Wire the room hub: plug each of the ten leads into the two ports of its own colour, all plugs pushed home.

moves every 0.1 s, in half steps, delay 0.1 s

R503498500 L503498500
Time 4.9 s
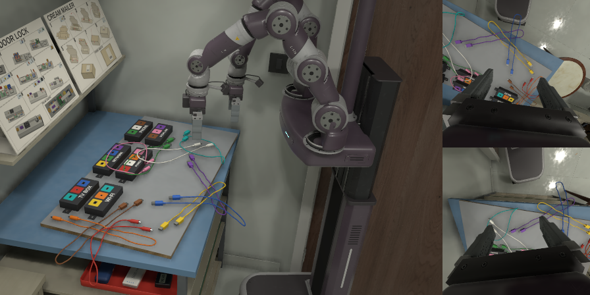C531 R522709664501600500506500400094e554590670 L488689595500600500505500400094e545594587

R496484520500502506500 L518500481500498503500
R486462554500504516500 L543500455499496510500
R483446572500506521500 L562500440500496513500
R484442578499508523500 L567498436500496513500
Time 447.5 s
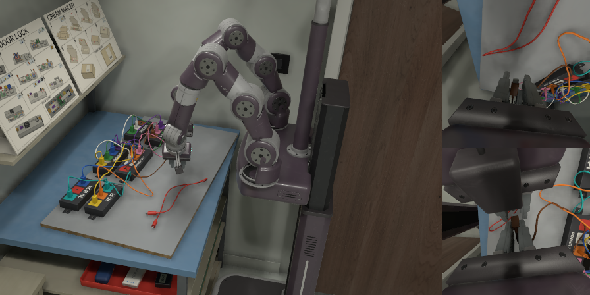C531 R473736626501596471400501500015e515627656 L472738620502585553400500503028e497625584

L501482477
L500472463496494502500
L499468455489484501500
R501498508502496501500 L500474460483476499500
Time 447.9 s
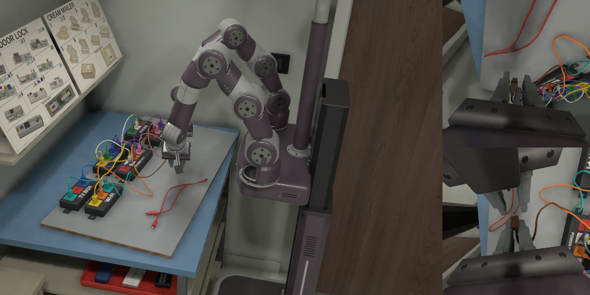C531 R473736626501596470400501500015e515627656 L472734615500585552400500501028e501622581

R495498522503490500500 L499486476479470497500
R486498538504482501500 L498496487479468497507e534488513
R480498554507472501500 L499498489483468496500e528492511
R477496564509466502500 L499496483485466496500e526492506
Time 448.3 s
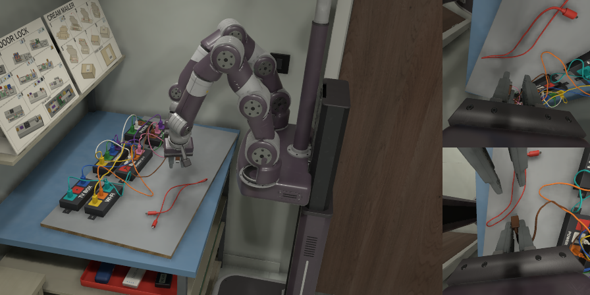C531 R471736630503596472400501492015e513627658 L471731609492592539402500480028e509618581

R477494567510466503500 L499494476487466497500e521492503
R478496566510466503500 L501490472490464497500e523492498
R476496566510466503500e491504511 L500488466494464498500e525496492
R474496567510466503500e480506520 L500488463497464497500e526498488
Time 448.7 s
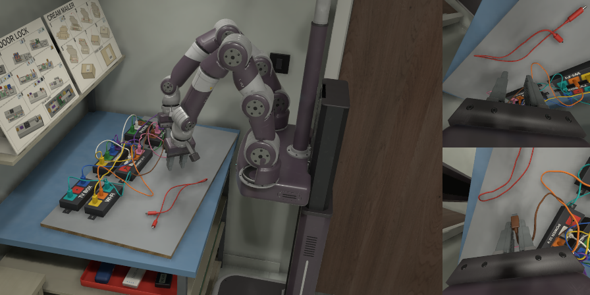C531 R465735644508598479406500467015e510629663 L471730604486595527411500455035e515616581

R476496566509464505500e480508520 L500488460497462497500e525496489
R476496566509464505500e486510520 L498488459497462497500e522496490
R474494567509466505500 L499488457497462497500
R471494568508466506500 L501486459498462499500
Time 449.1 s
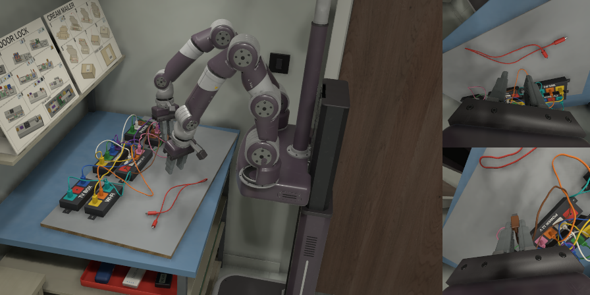C531 R459734659509599487418501443015e506631668 L470727595481596521427500432035e521615579

R471496568509466508500 L501486459498464499500
R469494573509466511500 L501488459497464497500
R465494581512468513500 L499488457497462497500
R462494588514472517500 L501488459498462499500
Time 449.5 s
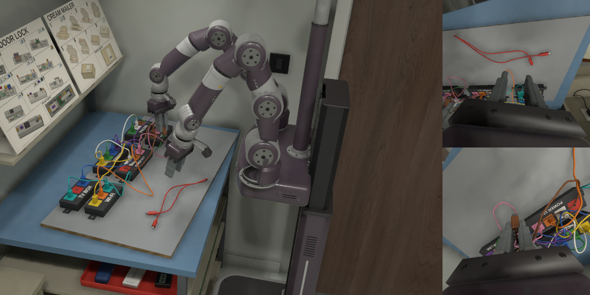C531 R452733674506600495435500424015e504633673 L470724586477596514449500414035e525614577

R457492594514474520500 L502486457498462499500
R454490597515478523500 L502486457498464496500
R453490599515482526500 L501488459498464496500
R454492597515484529500 L502490467498472499500
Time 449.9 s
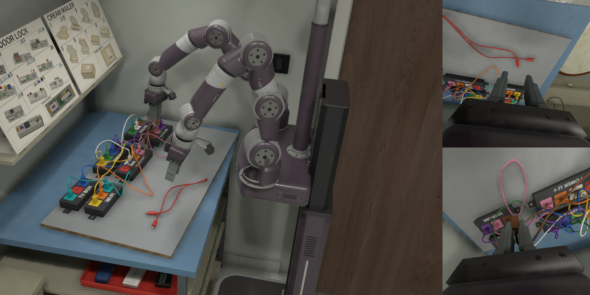C531 R443732694492600504452500413015e503635680 L469722577476597507475500403035e528613576

R452490596515484529500 L501494483500486500500
R452490596515486529500
R451494598514486530500
R455510590512486529500
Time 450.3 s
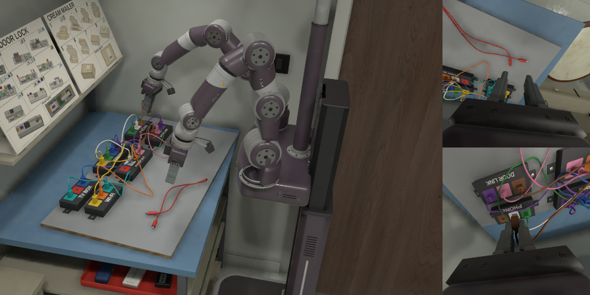C531 R432731716472595511462500407015e503638689 L469720572476597503489501401035e529613575

R461534580509488526500
R472546558507492519500
R488548527
R498534506502500504500
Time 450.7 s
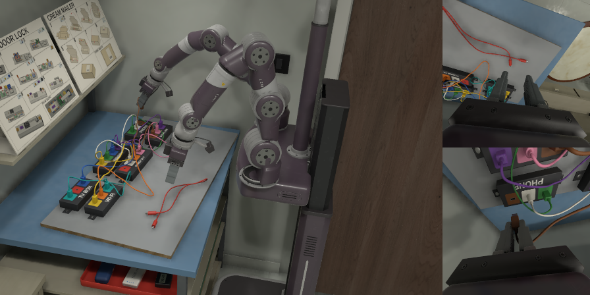C531 R423738733454588514471500404015e500646699 L469720573476597503488500401035e529613575

R501516498
hold
hold
hold
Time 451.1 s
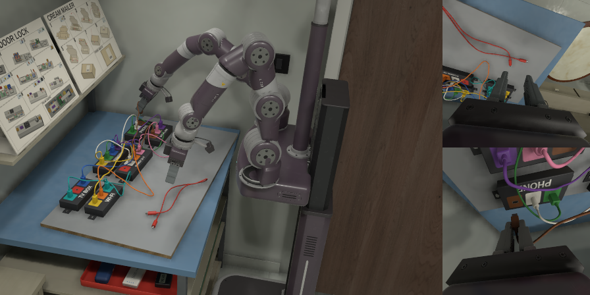C531 R423743733453587514471500404015e499649700 L469720572476597503488500401035e529613575

R501512496498500499490
R501524493
R501530493
R502530494498500499500
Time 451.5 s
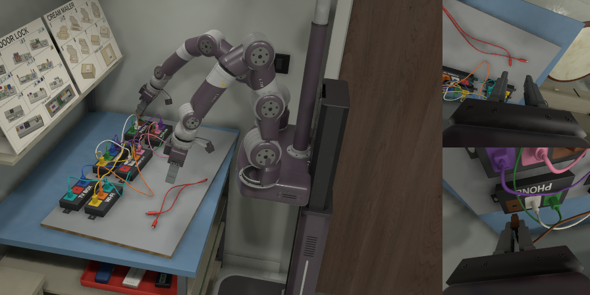C531 R422746733454588514471500404015e498651700 L469720573476597503488500401035e529613575

R504524495
R504518498
R504512498
R501508498
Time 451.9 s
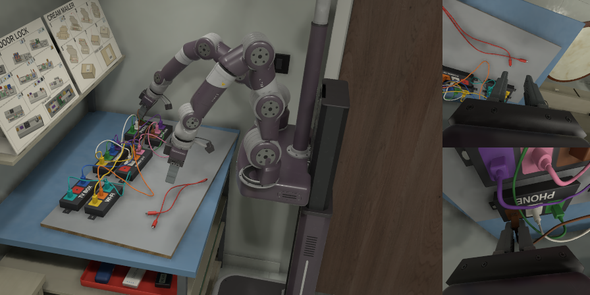C531 R423752732454588513471499404015e496654701 L469720573476597503488500401035e529613575

R501506498
R501510498
R500514500
R500516500
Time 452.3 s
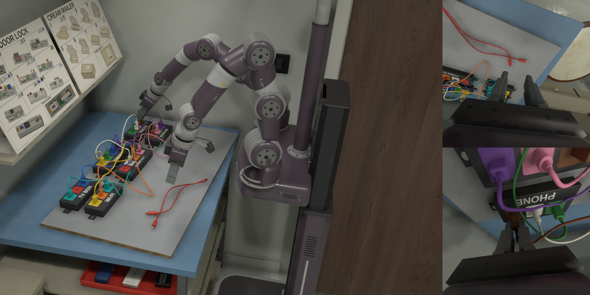C531 R423752732454588514471500404015e496655701 L470720572476597503488500401035e529613575

hold
hold
R500506500
R500496500
R500494500
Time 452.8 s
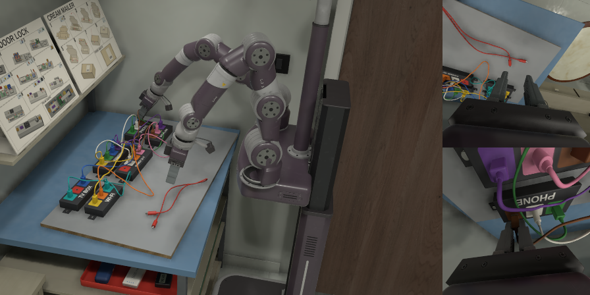C531 R423752732454588514471500404015e496655701 L470721572476597503488500401035e529613575

R498494499
R501498498
R503502500
R503504500
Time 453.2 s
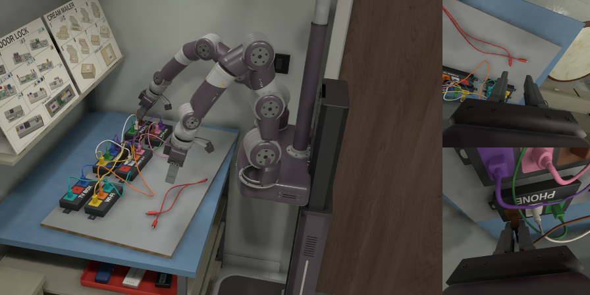C531 R422752732454588513471499404015e496655701 L469720573476597503488500401035e529613575

R501506498
R501508498
R501508498
R501508498
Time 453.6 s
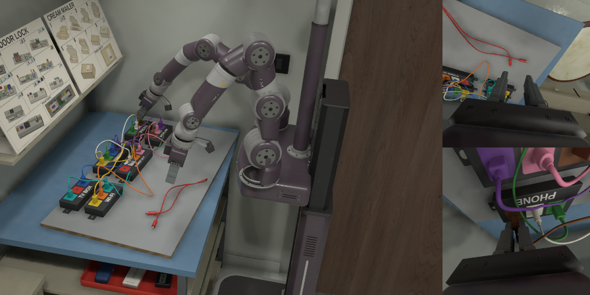C531 R422752732454588513471500404015e495655701 L469720572476597503488500401035e529613575

R501508498
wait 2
R501512498
R504520498
R508530496498500496500
R511540493498500493500
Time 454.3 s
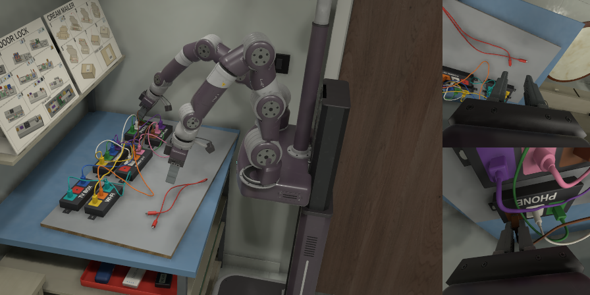C531 R422753732453587514471500404015e495656701 L470720572476597503488500401035e529613575

R514544493496500492500
R514540493
hold
R514536493
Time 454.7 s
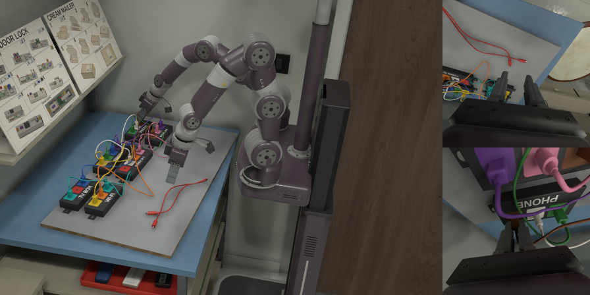C531 R422754732454587514471500404015e495657701 L470720572476597503488501401035e529613575

R510528495495500493500
R507518495497498495500
R507516495
R507516495497500497500
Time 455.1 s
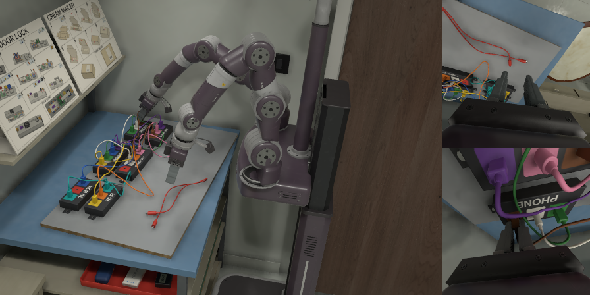C531 R422754732454588514471500404015e495657701 L469721572476597503488500401035e529613575

hold
hold
R505508497498500499510 L497504503498514499500
R504498498500500500509 L495510506498530499500
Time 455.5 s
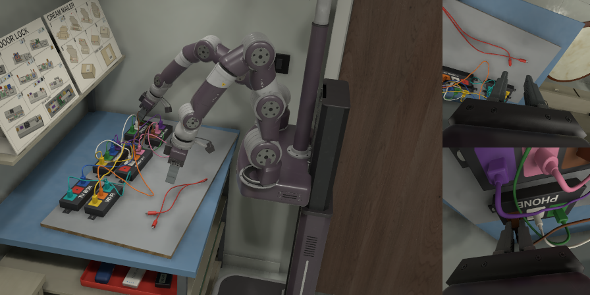C531 R422754732454587514471500404015e495656701 L469720572476597503488500401035e529613575

R503476500 L495512506500536497500
R515464495 L496510505500536497500
R529440491 L496510502500536497500
R540420487 L496512502498536499500
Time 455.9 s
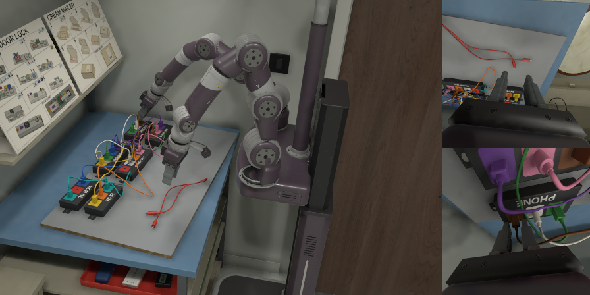C531 R424751732454587514471500404023e497653700 L468723574480598508464500407035e524614574

R550416482498500499500 L495512503498536499500
R558424478498500496512 L496512505498536499500
R570442470498500493500 L495512503498536499500
R584460463496500492500 L495512503497536497500
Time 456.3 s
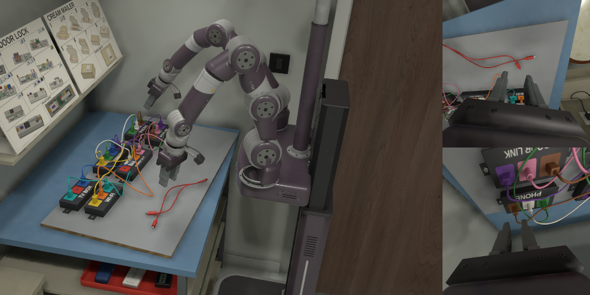C531 R434734728454588514471500404024e507637696 L466726575484598512439500420035e519615573

R592474460496500489500 L495510503497536497500
R594482457495500488500 L495510503498536499500
R596484455495498488500 L496512505498536499500
R594486457498498487500 L495512503497536500500
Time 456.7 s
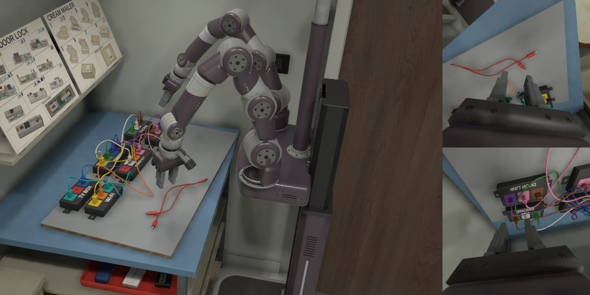C531 R453727720460591512471499404036e520626690 L465729576490599514420500440035e513617573

R594486457498500487500 L495510503497536500500
R594486457495500488500 L495510503498534499500
R597486457495500488500 L495512503497534500500
R597486457496500486500 L495512503497536500500
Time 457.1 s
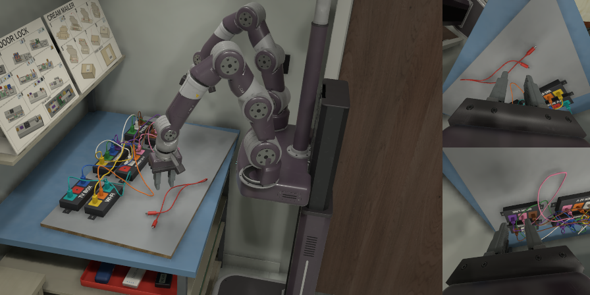C531 R473724710467594509472500404036e533618683 L463731576495599514406500465035e508620573

R594486457498500487500 L496510502497536500500
R586486460496500489500 L496510502497536500500
R555492476496500492500 L495510503497536500500
R523498491 L495512503497534500500
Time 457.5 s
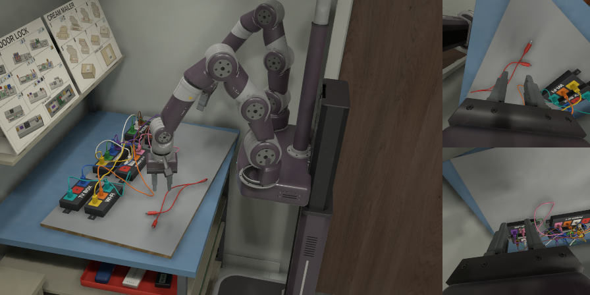C531 R493721701474596507472500404036e549613675 L461734577499599513400500492035e504622573

L492512504497534500500
L492512504496536502500
L493512502497536503500
L493510502499536502500
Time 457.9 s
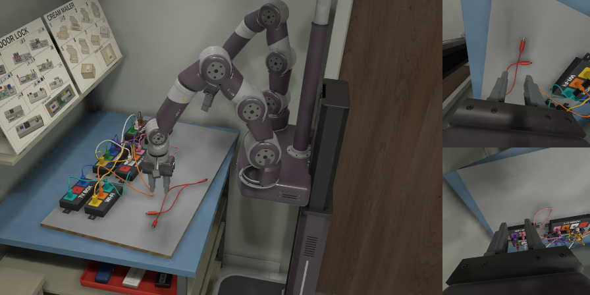C531 R495721700476597507472500404036e550613674 L460737578502599510402500520035e500624574

L495510503497536500500
L495510503496536502500
L493510502497534503500
L493512502499534502500
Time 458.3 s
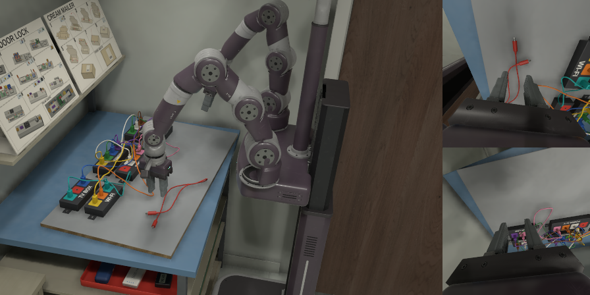C531 R495720700477597507472500404036e550613674 L458740578504600507411500546035e496626575

L493512502499536502500
L493510502497536503500
L493510502497536503500
L493510502499536504500
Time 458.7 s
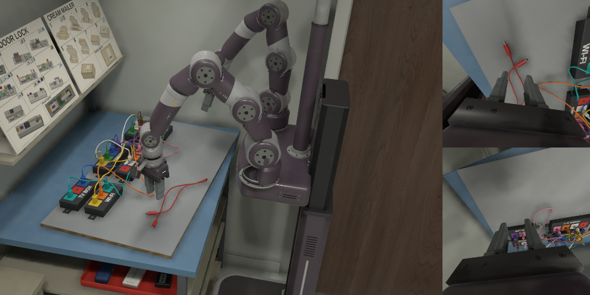C531 R495721700477597507472500404036e550613674 L456743579504600504427500569035e493629576

L493510502499536504500
L495510503497534503500
L493512502497534503500
L493514502500536503500
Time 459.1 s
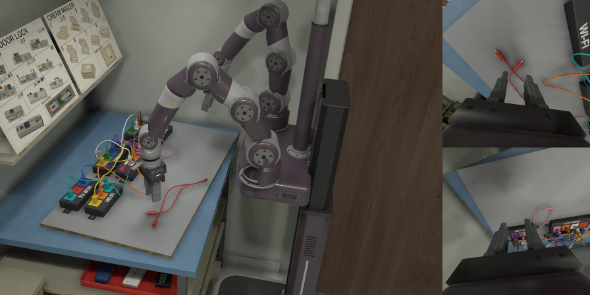C531 R495721700477597507472500404036e550613674 L454745579503600502449500586035e491630577

L493524502500536503500
L493534502499534504500
L496544502500522503500
L499546502500510503500
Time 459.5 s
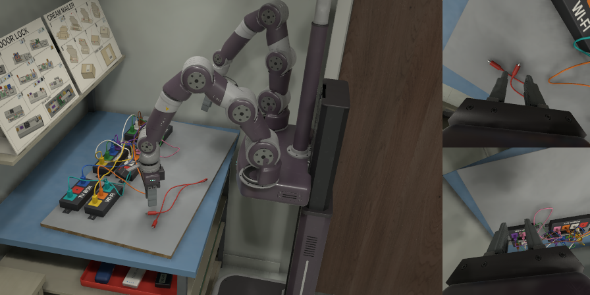C531 R495721700477597507472500404036e550613674 L452751580502600501474500597035e487634578

L502532501
L503510500500500500500
R503498500 L503500500500500500500
hold
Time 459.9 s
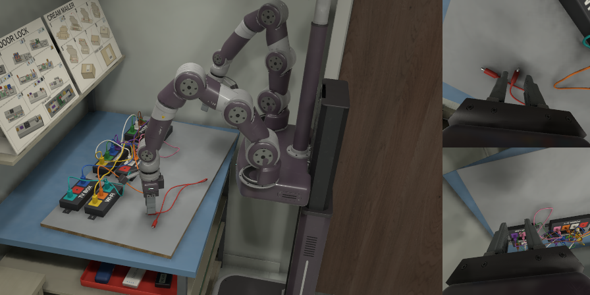C531 R495721700477597507472500404036e550613674 L452758580501600501479500598035e483639578

hold
hold
L491506498501502496488
L483516496501504493500
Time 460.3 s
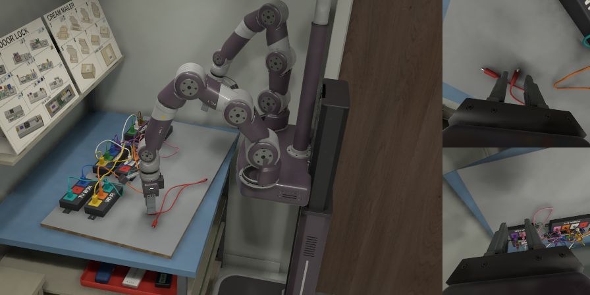C531 R495720700477597507472500404036e550613674 L451758580501600501479500598035e483639578

L484522497501504496500
L490524499500502497500
L496518499
L501510498500500500500
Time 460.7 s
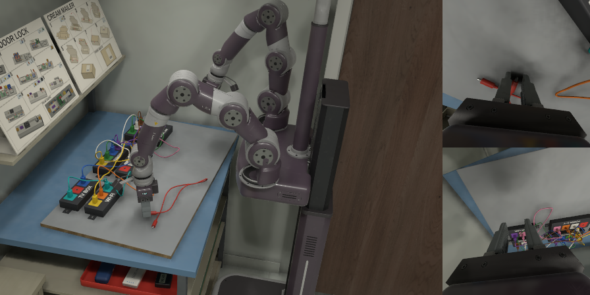C531 R495720700477597507472500404036e550613674 L448764580506600501481500598023e478645578

hold
hold
hold
L502500501500500500476
hold
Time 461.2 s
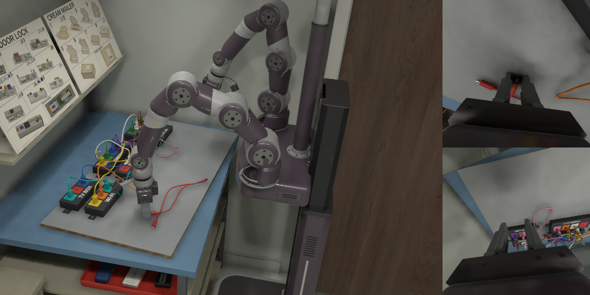C531 R495720700477597507472500404036e550613674 L448764580506600501481500598024e477646578

hold
hold
hold
hold
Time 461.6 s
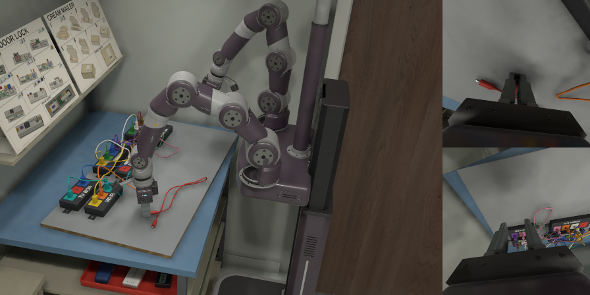C531 R495721700477597507472500404036e550613674 L448764580506600501481500598011e477646578

R500500482498514493500 L501478498500500500505
R497500463493528486500 L503454500
R495500456492532485500 L506428505501496498500
R495502456492532485500 L511414512501490496500
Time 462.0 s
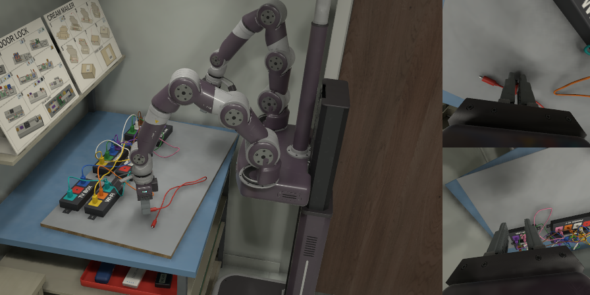C531 R495721696482598507462500408036e549613674 L448760580505600501481500598012e480642578

R495502456490532484500 L519424527501482493500
R494502455489532485500 L527444539503472490500
R492502454488532487500 L531466544505468488500
R492502454486532488500 L532482546505468488500
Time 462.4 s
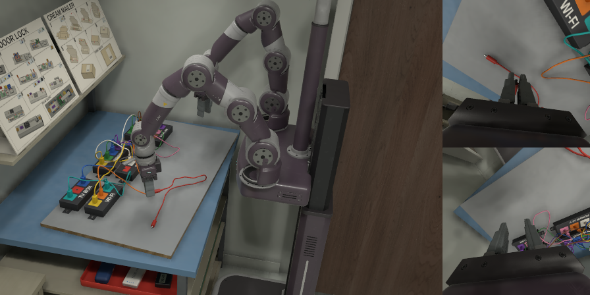C531 R493721687496600504440500420036e543614673 L452744585509600503468500595012e489632580

R492500454485532490500 L532490546506466490500
R493500452483532489500 L532492546506466490500
R493500452483532489500 L532492546506468490500
R490500453484532491500 L532492546508468491500
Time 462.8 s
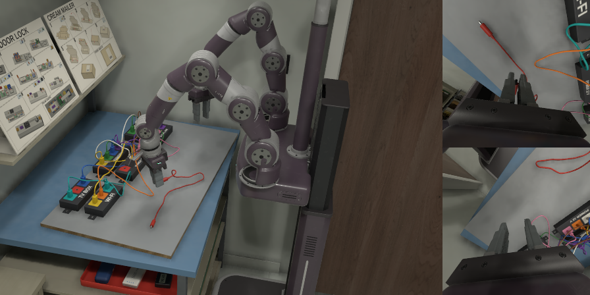C531 R491722677505600494422500437036e537615673 L458741595515598510445500584012e492630583

R492502451482532493500 L529492546508466491500
R490500453482532493500 L529492546509466492500
R489500451482532493500 L531494547509468492500
R489500451481532494500 L529492546509468492500
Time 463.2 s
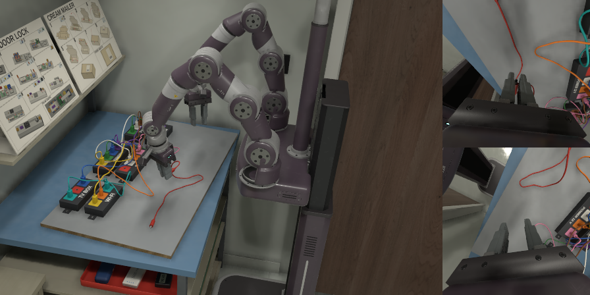C531 R489722666509598481409500458036e533616672 L464740605517597519426500567012e495629585

R488498453480534496500 L529492546511466493500
R488498453480534499500 L528492545510468495500
R486498451480532499500 L524492539508472496500
R486498451480532499500 L519494530508478496500
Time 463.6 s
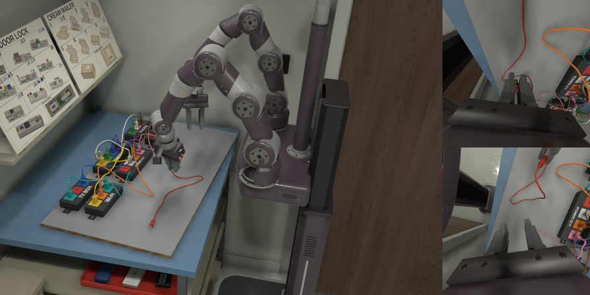C531 R486722656506594467402500482036e530617671 L470738615516594530412500547012e498627588

R485498453480532502500 L511496518505488497500
R485498453480534502500 L505498507501496498500
R485498453479534503500
R485498453480532504500
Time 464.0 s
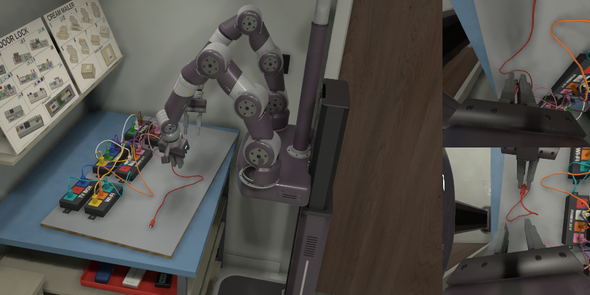C531 R483723645497589454400500506036e529618670 L473738620514593535407500538012e500626588

R482500453482532506500
R481504452482532506500
R481516455485524505500
R486524461490516505500
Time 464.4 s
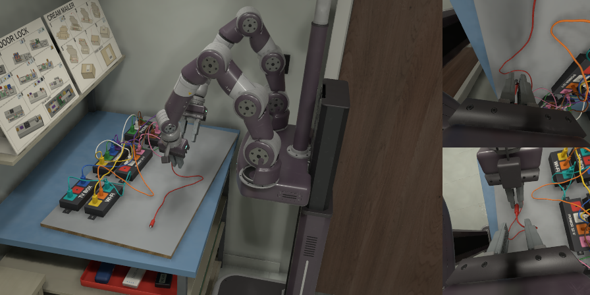C531 R479723635483582445405500530036e529619668 L473738620514593534407500538012e500626588

R493518478
R498506493
R500500500499502502500
R502498501
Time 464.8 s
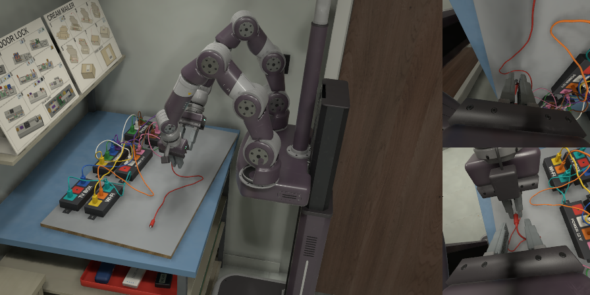C531 R476727629478579443407500537036e525622666 L472738620514593535407500538012e500626588

hold
hold
R500518494503502500488 L502498501500500500490
R499536489506502500500
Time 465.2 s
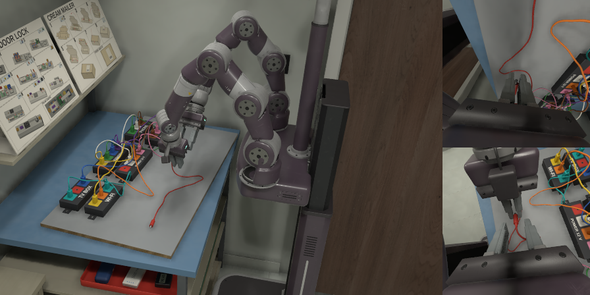C531 R476727629477579443407500537036e525622666 L473738620514593534407500538012e500626588

R499540486506502500500
R497534485
R498522487502502501500
R500508494
